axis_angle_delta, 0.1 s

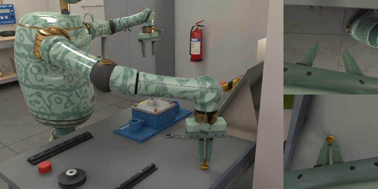R 575 -490 40, 0 0 -100, -100 0 0, 8. L 418 362 211, 0 0 -100, -77 -63 0, 60. Base. Camera 415 -1245 491, -3 95 -31, 100 2 -4

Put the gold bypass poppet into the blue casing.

right position: -0.2 0.3 2.5; rotation: -0.50 0.21 -0.84 0.1; gripper: 0.6
left position: 0.0 0.0 0.0
base: 0.0 0.0 0.0
